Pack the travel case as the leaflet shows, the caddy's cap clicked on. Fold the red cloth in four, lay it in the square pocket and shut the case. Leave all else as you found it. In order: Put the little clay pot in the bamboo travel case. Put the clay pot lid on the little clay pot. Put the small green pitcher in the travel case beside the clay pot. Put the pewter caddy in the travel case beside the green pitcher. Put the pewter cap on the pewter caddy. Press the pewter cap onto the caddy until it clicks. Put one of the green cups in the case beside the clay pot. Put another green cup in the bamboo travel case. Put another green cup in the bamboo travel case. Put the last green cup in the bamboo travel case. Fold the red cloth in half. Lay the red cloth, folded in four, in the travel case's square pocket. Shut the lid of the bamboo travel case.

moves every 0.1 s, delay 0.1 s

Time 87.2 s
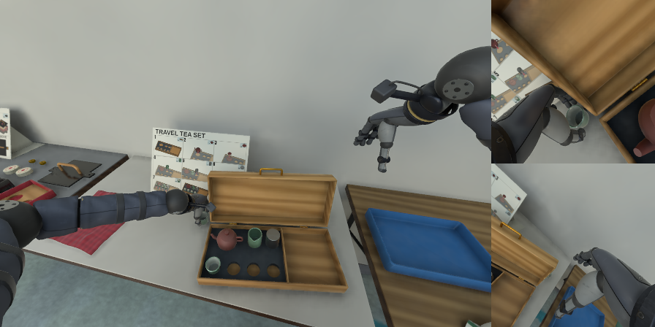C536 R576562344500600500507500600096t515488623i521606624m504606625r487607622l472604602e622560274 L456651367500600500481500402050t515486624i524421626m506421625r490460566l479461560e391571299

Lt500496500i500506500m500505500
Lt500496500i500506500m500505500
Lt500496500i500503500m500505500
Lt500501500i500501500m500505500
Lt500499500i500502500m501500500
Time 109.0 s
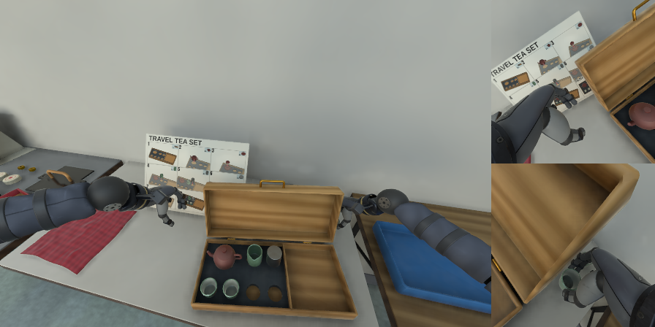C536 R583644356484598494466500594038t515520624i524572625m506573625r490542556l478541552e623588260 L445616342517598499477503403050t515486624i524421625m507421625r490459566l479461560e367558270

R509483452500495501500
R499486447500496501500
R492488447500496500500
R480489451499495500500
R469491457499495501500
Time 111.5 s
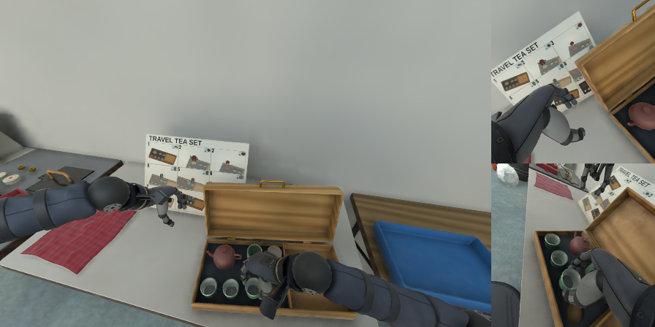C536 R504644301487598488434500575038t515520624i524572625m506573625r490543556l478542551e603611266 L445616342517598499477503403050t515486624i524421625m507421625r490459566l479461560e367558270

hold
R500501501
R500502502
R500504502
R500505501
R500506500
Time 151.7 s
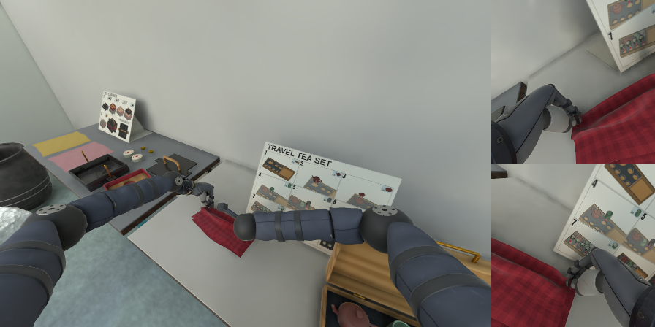C536 R506654354488598512558497581000t516541625i524551626m506550624r490543556l478542551e570583304 L461654386516598491442502419000t517462626i523450626m504455624r489457555l478458551e404580304

R500499500
Re499496501 Li494511496
hold
L501500500i496512495
hold
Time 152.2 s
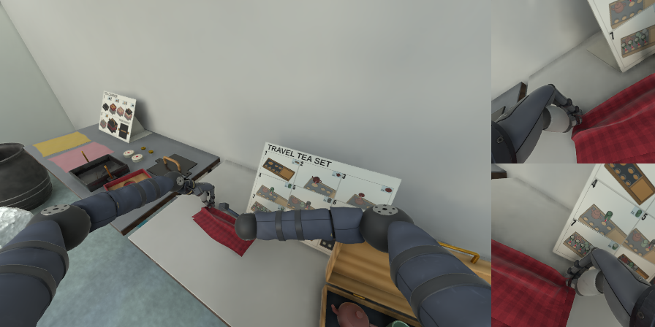C536 R506655354488598512558497581000t516541625i524551626m506550624r490543556l478542551e570582304 L461655386516598492442503419000t518462626i526451625m505455624r489457555l478458551e405581305

hold
Rt505539477i494480490m499484490 Li495511496m500506496
Rt503526487i497490495m500494495r500499502l500499501 Lt499487495i498502499m501497499r500501502l501501502
Rt500498498i500514501m501512500r500499503l501498505 Lt498506498i501487501m501482501r501502506
Rt499477500i501525501m501522501r500498508l501497506 Lt497520499i500478501m500472502r500501507l501503507
Rt499472501i500521500m500523502r500499505l501498507 Lt497524499i498475499m500471501r500502508l500501504
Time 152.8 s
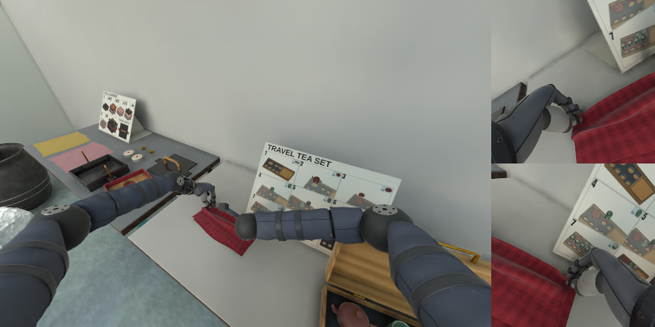C536 R506655354488598512558497581000t516542624i525554626m506553623r490542557l478541552e570582304 L461655386516598492442503419000t518461625i525447626m507451624r490458558l478459552e405581305

Rt499475501i499517499m500519501l500499504 Lt498519500i498483499m499481500r500501505l500501503
Rt500490500i499506499m500509501r500500502 Lt500508500i499492499m499493500l500500502
Rm500503500r500500502l500500501 Lt500502500m500499500r500500502
Lr500500501
Rt500501500r500500502 Ll501500501
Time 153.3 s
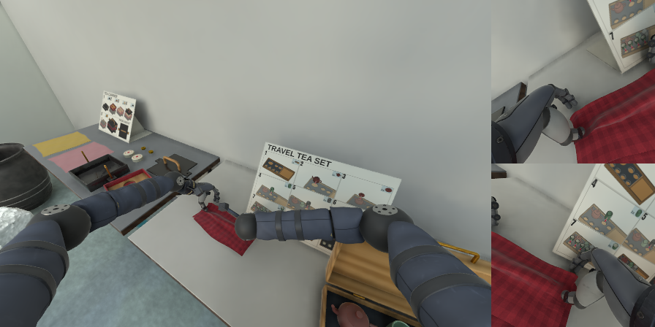C536 R506655354488598512558497581047t515516624i524577626m507578626r490541564l478539559e570582304 L461655386516598492442503419047t515484624i524423626m506422625r490460566l478461558e405581305

Ll501500501
hold
Ll500500501
hold
R500499501 L500498501
R503492504 L503492505
R506484508 L506483508e505489506
R506479508 L506475507
R504478505500499500500 L503471504500498500500
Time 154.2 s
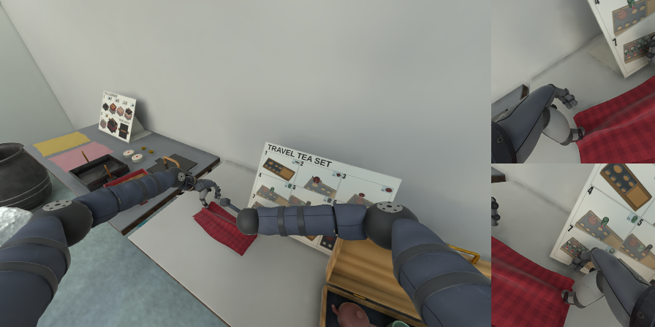C536 R508650356488598513559497581046t515516624i524577626m507578625r490541566l478539559e572580304 L463650388516598492442503419046t515484624i524423626m507423625r490460566l478461559e406579306

R500479502500496501500 L498474498499492499500
R499483500501491501500 L493479493499486498500
R497486501502486502500e515488499 L489485488499483497500
R495487502502483503500e515487499 L488488485499482497500e477474489
R492488503501482503500 L487491482499481497500e479477489
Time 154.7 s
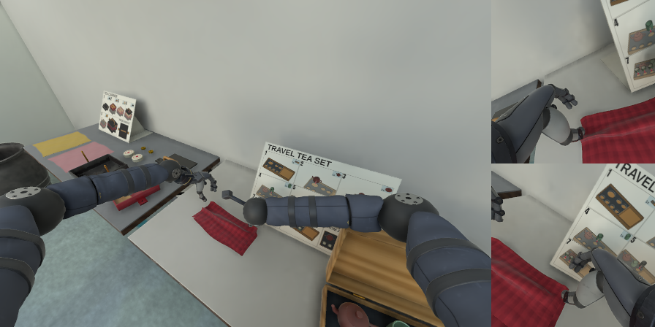C536 R507641358484598512545497589046t515516624i524577626m507578625r490541566l478539559e577574305 L460639386520598495460503408046t515484624i524423626m507423625r490460566l478461559e399568305

R490490504501481503500 L488493481499482496500e480483487
R488492504502481503500 L489495480499482496500e481490486
R488494504502481503500 L490496479500482496500
R487496505501481503500 L493496478500482497500
R487496506500482504500 L495497478500482497500
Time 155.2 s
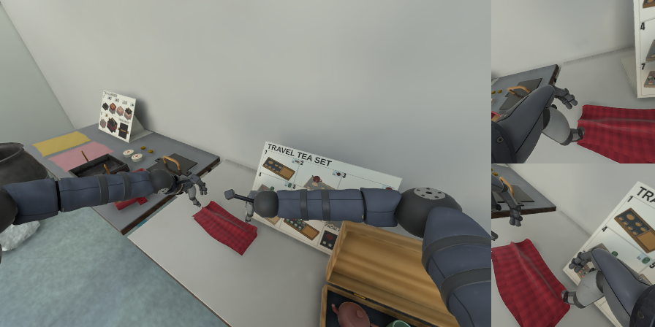C536 R501636360475597507512496599046t515516624i524577626m507578625r490541566l478539559e583570304 L454635376527596502492504400046t515484624i524423626m507423625r490460566l478461559e388560297

R486497506500482504500 L498498478500481497500
R486498506501482504500e499494501 L501500477501481497500
R486500506500481504500 L505500478501482497500
R487501505499481503500 L507501478501482497500
R487503505499482503500 L510503479501482497500
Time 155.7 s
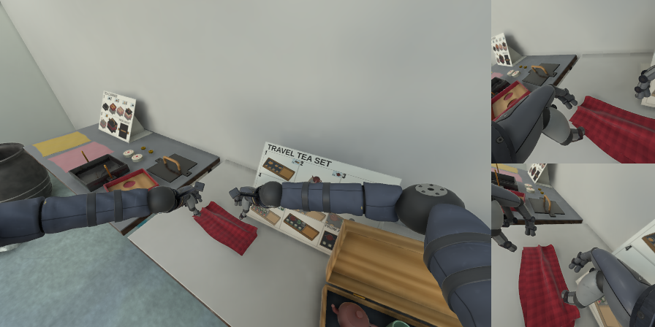C536 R493635363468595497478496598046t515516624i524577626m507578625r490541566l478539559e583568304 L455634364529595513526505403046t515484624i524423626m507423625r490460566l478461559e382565291

R486503506500482504500 L513504481501483497500
R487504506500482503500 L515506483501483497500e513511511
R487505506499482503500 L516506484502483498500e517511514
R488507506499482503500 L516507485502483498500
R488509505499481503500 L517509486502482498500
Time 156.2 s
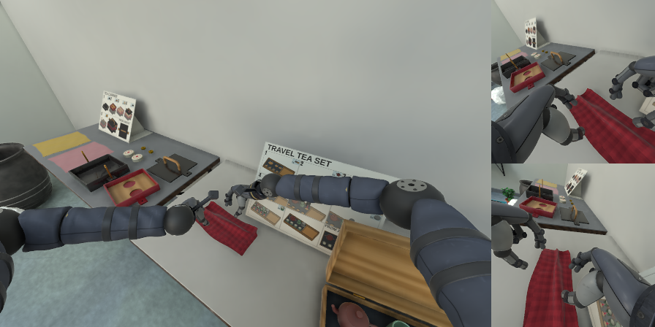C536 R486638366466593485448495585046t515516624i524577626m507578625r490541566l478539559e576567306 L461637355528593525555506417046t515484624i524423626m507423625r490460566l478461559e387572295

R491510504499481503500 L516511488502483498500
R493511503499483503500 L514512490502484498500
R495511501499486502500 L509511493502487499500
R497508500499489501500 L506510496501490500500e516510507
R499504500500494501500 L502506498501495500500
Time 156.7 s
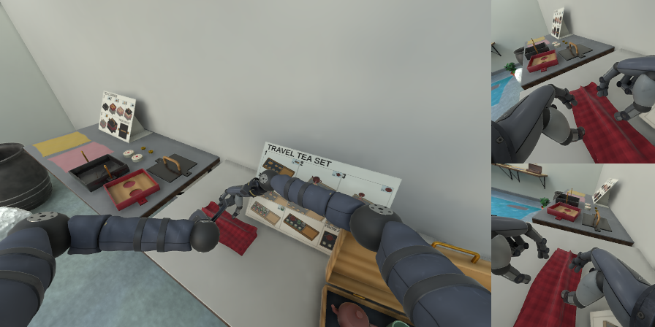C536 R482643367468591473426494567046t515516624i524577626m507578625r490541566l478539559e566583305 L468642350522591536576507436046t515484624i524423626m507423625r490460566l478461559e399582301

R500501500 L501503499500498500500
hold
R500500500500500500500
hold
R500500500
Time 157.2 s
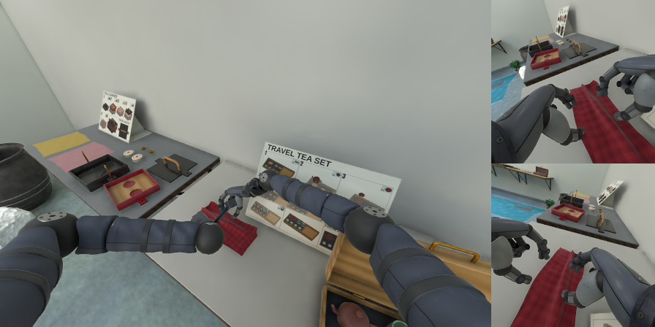C536 R482644367468590472424493564046t515516624i524577626m507578625r490541566l478539559e563585305 L468644350521590537578507438046t515484624i524423626m507423625r490460566l478461559e402583302

R501500500 L500500501
R504507504502501497500 L502507505503502498500
R507515509504503495500 L505516510506503496500
R507521509504503495500 L505523510505503497500
R505523506503502497500 L504524507504502498500e505510499
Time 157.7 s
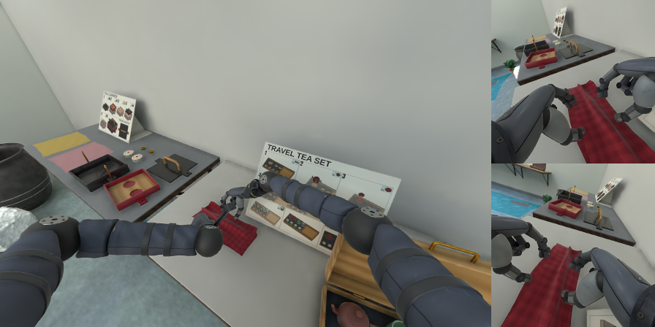C536 R484648369472593475425494566046t515516624i524577626m506578625r490541566l478539559e562585305 L470648353525588541577507437046t515484624i524423626m507423625r490460566l478461559e402585302

R502520502502501498500 L502520503
R501516500 L501515501
R500509500 L500508499
L499504499
Lm499500500
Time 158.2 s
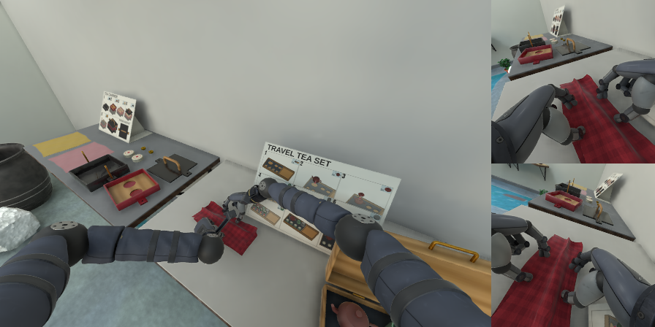C536 R485655371474594478426495567046t515516624i524577626m507577625r490541566l478539559e558589304 L471655354527586543576508436046t517483624i524423626m507423625r490460566l478461559e404589301

Lt498500500
Rt499503500i500496500m500497500 Lt498497500i500504499m499503500
Rt499505500i500494500m500495500 Lt498496500i500506499m500504500
Ri500494500 Li500505500
Ri500494500m500495500 Lt498496500i500504500m500504500
Rt499505500i500494500m500496501 Lt498496500i500504500m499504500
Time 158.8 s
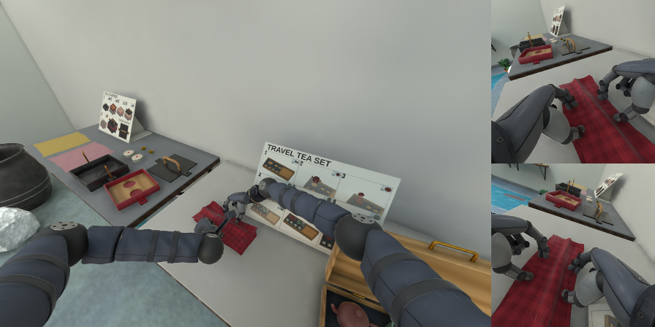C536 R485655371474594478426495567040t516518624i524572626m507574625r490541566l478539559e558589304 L470655354527586543576508436040t517481624i524428625m507425625r490460566l478461559e404589301

Ri500494500m500496501 Li500505500m499504500
Rt499505500i500494500m499495500 Lt498496500m499504500
Rt500505500i500494500m499495500 Lt499496500i500504500
Rt500505500i500494500m499495500 Lt499496500i500504500m500504501
Rt500506500i500494500m500495501 Lt499496500i500504500
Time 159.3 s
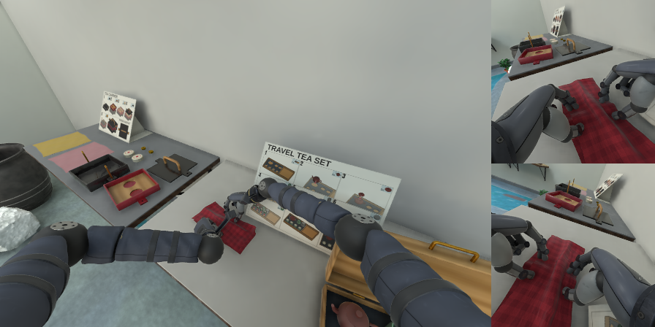C536 R485655371473594478426494567028t515523625i524563626m506568625r490541566l478539559e558589304 L470655355527586543576509436031t516477624i524433625m506429625r490460566l478461559e404589301

Rt499506500i500493500 Lt499496500i500504500m500504500
Rt499506500i500493500m500496501 L501504500t499496500i500504500m499505500
Rt500506499i500493499m500495500 Lt499496500i500505500
Rt500506500i500492499m500495500 Lt499496500i500505500m499504500
Rt500506500i500493499m500495500 Lt499496500i500505500m500504500
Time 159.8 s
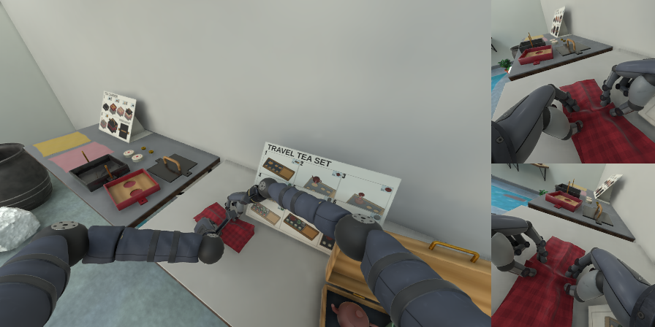C536 R485655371473594479426494567012t515531625i524554626m506561625r490541566l478539559e558589304 L470655355527586543576509436020t516471624i524440625m507433625r490460566l478461559e404589301

Ri499494499m500496501 Lt499495500i500505500m500504501
Rt500507499m500496500 Lt499495500i499506500
R501504500t500508499m500495500 Lt500494500i499507500m499504501
Rt500503499m500495500 Lt500493499i499509499m499505500
Rm499495500 Lt500496499i499510497m500505500
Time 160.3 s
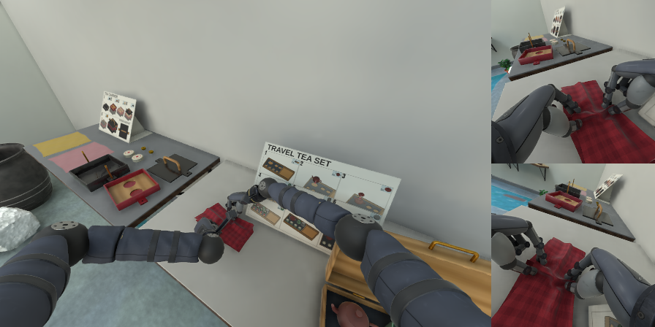C536 R485655371473594478426494567003t514535625i524549625m507556625r490541566l478539559e558589304 L471655355527586544576509436014t515468625i525443627m507437625r490460566l478461559e404589302

Rt501511497i498495498m499497498 Li499507498m500505500
Rt503527490i496488495m499491494r500500498l501500498 Lt500499499m500505500
Rt506540481i493482491m499485491r500500497 Lt501494498i499503499m499502499
Rt506544477i492480490m498483490l501501497 Lt502478492i496511496m499508496r500500498l501500498
Rt506543477r500500497 Lt504465484i494517492m498514493r500500497
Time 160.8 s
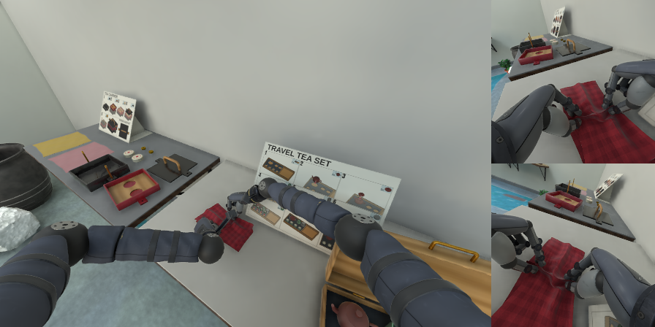C536 R485655371473594478426494567000t514535625i525548625m506553624r490541564l479539558e558589304 L470655355527586544576509436005t515466624i524450626m507442625r490460566l478461559e404589302

Rr500500497l501501498 Lt505461479i493520490m499516492l501500497
Rl500500498 Li493521489r500500497
Rr500500497l500500498 Lt505462479r500500497l501500498
Rl500500498 Lt505462479i492522489l500500498
Rr500501497l500501498 Lr500500497l500500498
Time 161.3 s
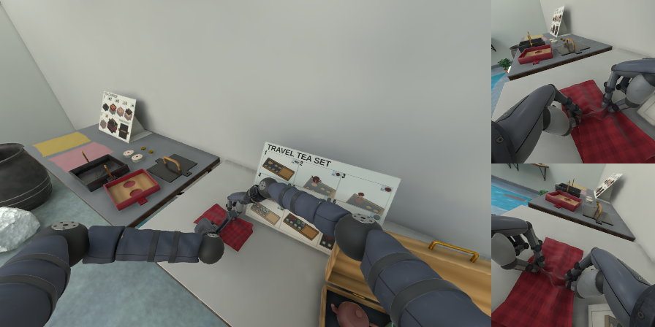C536 R485655371473594478426495567000t514536625i525548625m507553624r490541560l479540555e558589304 L471655355527586543576508436000t516462624i525449626m509447622r490460562l479461556e404589301

Rl500501498 Lm496512494l500500498
Rr500501498l500501498 Lt505462479r500499497l500499498
Rr500501498 Lm498513494r500499497l500499498
Rl500501499 L498504499499500500500t506462479i492523489l500499498
Rr500501499 Lm503511494r500499498
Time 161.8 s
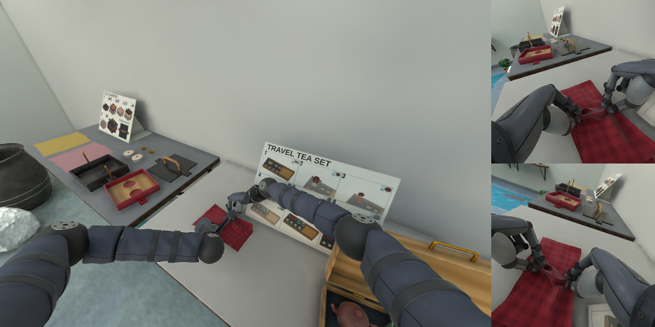C536 R485655371473594478426495567000t514536625i525548625m507553624r490542557l478541552e558589304 L471655355527586543576508436000t515461624i524449626m502449622r490459558l479460553e404589301

Ll500499499
Lr500499499l500499499
Lt506462479r499499499
Rr499501500 Lr499498499
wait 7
R501495500 L499496500
